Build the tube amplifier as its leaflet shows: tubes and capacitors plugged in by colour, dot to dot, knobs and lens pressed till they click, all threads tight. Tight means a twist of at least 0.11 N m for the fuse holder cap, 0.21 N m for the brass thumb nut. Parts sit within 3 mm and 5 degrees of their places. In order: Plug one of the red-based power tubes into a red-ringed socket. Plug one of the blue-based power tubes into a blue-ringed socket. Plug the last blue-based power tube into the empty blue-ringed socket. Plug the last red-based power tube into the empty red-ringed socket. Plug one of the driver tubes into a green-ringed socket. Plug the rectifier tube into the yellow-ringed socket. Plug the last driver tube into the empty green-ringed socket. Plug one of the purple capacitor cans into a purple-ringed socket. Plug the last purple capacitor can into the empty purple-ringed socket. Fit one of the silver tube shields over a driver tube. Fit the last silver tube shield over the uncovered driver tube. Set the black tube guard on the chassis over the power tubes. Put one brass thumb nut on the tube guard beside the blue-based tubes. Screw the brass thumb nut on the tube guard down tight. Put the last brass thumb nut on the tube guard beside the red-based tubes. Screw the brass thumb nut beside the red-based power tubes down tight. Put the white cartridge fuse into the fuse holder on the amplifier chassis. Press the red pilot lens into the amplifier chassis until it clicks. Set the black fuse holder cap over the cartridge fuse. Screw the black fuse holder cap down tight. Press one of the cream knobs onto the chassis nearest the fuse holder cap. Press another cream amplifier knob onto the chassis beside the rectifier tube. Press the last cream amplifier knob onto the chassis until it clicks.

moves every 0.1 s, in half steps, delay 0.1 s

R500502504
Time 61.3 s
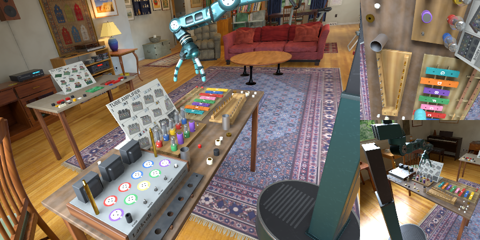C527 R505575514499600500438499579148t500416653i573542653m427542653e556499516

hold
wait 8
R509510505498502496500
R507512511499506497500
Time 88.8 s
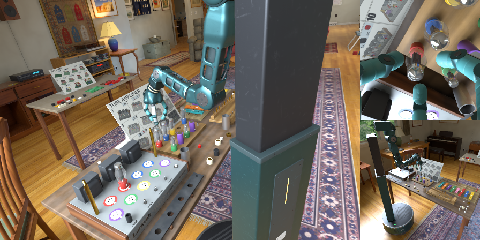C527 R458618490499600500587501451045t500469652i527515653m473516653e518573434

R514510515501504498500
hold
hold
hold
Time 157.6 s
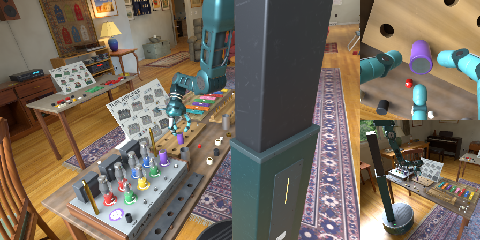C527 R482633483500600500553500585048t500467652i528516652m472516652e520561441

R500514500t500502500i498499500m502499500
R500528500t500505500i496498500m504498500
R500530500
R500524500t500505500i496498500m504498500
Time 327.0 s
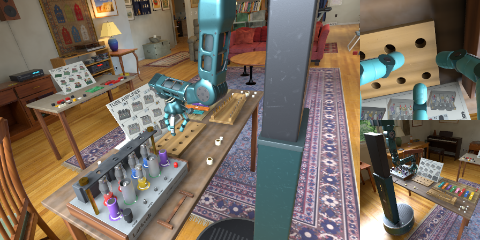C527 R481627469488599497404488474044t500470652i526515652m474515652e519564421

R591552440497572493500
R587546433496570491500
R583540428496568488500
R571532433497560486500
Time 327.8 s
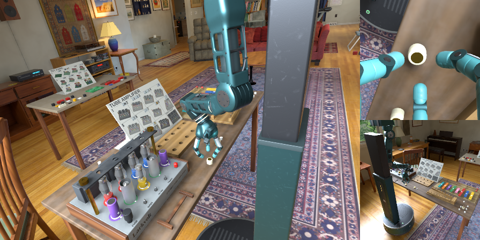C527 R513645444500600500420500560044t500470652i526515652m474515652e533563403

hold
R500500500
hold
R500502500t500502500i499499500m502499500
R500512500t500504500i497498500m504498500
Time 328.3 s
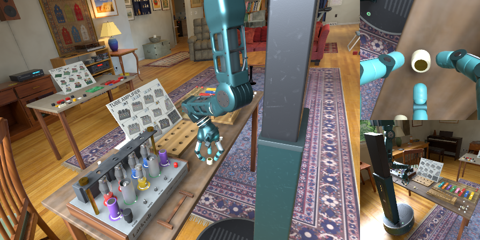C527 R514647443500600500420500560044t500470652i526515652m474515652e533563403

R499522502
R499522502t500504500i497498500m504498500
R499518502t500504500i497498500m504498500
R500512500i497498500m504498500
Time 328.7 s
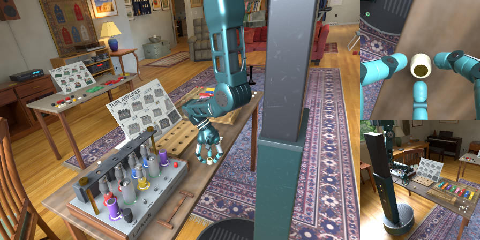C527 R514651443500600500420500560036t500474652i523513652m478513652e532563405

R501506498t500504500i497498500m504498500
R500502500t500504500i497498500m504498500
Ri497498500m504498500
Rt500504500i497498500m504498500
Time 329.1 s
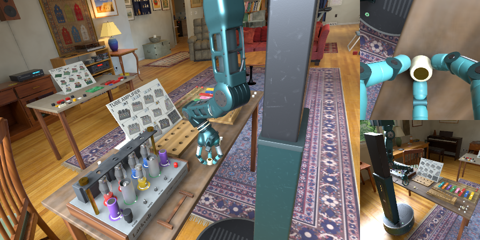C527 R514653443500600500420500560027t500479652i520512652m482511652e531563405

Rt500503499i496497498m505497498
Rt500512495i485491492m516491491
R500498500t500519489i475485484m525485483
R499482502t500522488i473484482m527484481
R496468507503502499500t500520488
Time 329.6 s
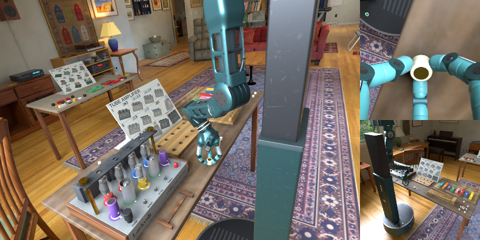C527 R514652444500600500420500560021t500482652i518510652m484509652e531563405

R483468529513514501500t500519489
R463476557528528503500
R447476580539542505500
R438472591544552508500
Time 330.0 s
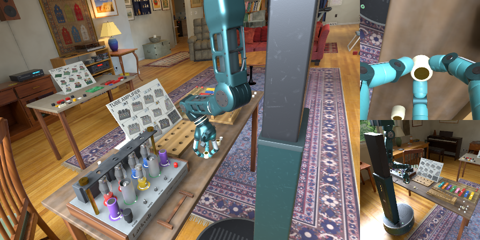C527 R510646450500599511427492568021t500483651i518510651m485509652e532563405

R433464593544558512500
R430458586541564517500
R428452574537568520500
R429448560532570521500
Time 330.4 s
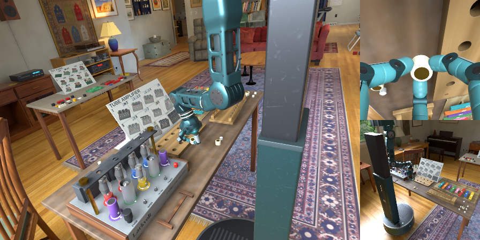C527 R496638471503591541462463585021t500483651i518510651m485509652e528564412

R428446546524572526500
R428448534518572529500
R427450517511572532500
R424450503504572533500
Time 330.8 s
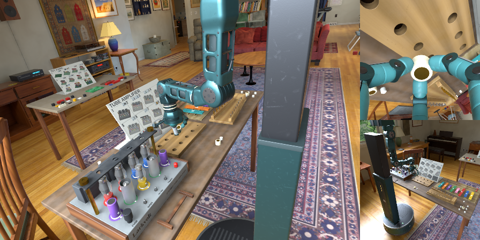C527 R480627481514583553516445582021t500483651i518510651m485509652e522564418

R419450487494572534500
R413450474488570535500
R409450457481566535500
R407450445475558534500
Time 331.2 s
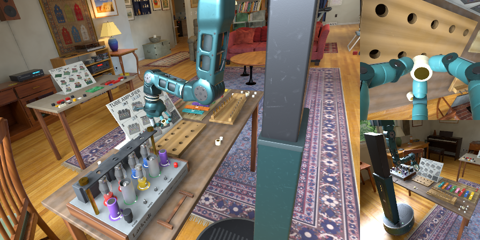C527 R463616479519589542568457560021t500483651i518510651m485509652e515563424

R411454435471546529500
R416456426468534525500
R426460414471518518500
R436464404476500513500
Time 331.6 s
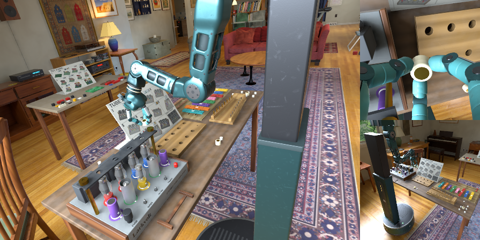C527 R443606465510598517592485536021t500483651i518510651m485509652e508562426

R451472394481480508500
R466480384485464502500
R481486379491450499500
R492492377494440499500
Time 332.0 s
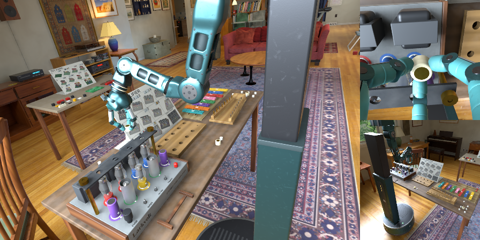C527 R432600441503600503587496548020t500483651i518510651m485509652e504561424

R504496377496434500500
R515496378497430501500
R525500380497428501500
R534506381497426501500t500519490i473485482m527486482
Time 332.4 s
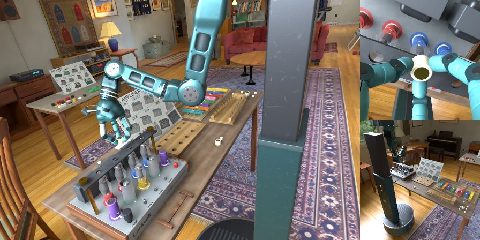C527 R432598415502600502555497583020t500483651i518510651m485509652e502561419

R546520388497426501500m527486481
R558536399497426501500m527486481
R565556418497430501500i473485482m527486482
R570576437497436501500m527486482
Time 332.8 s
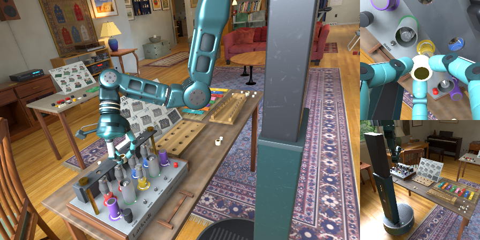C527 R441602390500600502504498600020t500483651i518510651m485509651e505562413

R571590459498440499500m527486482
R564592475498440499500m527486482
R531568491500434500500m527486482
R495540501500428500500m527486482
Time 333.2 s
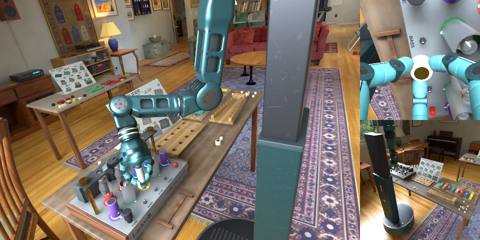C527 R455620380499600502459498591020t500483651i518510651m485509651e512563412

R475522503497436498500m527486482
R475520503496452495500m527486482
R485526502499474497500m527487482
R496532502500490500500m527487482
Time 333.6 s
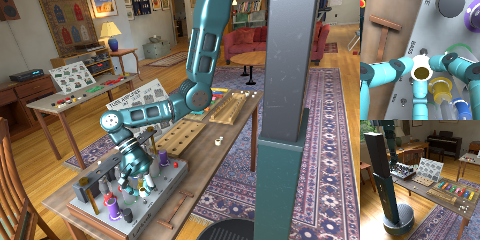C527 R453627380500600500423500563020t500483651i518510651m485509651e502561409

R502522501i473485481m527487482
Ri473485481m527487482
R500500500i473485482m527487482
Ri473485482m527487482
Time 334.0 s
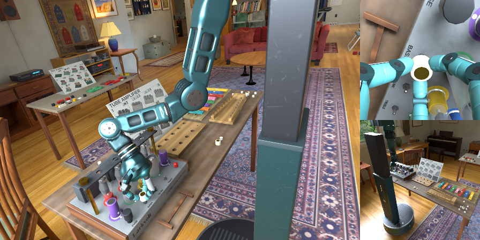C527 R452632380500600500420500560020t500482651i518510651m485509651e500560409

Ri473485482m527487482
R501502503i473485482m527487482
R502504504i473485482m527487482
R502508504i473485482m527487482
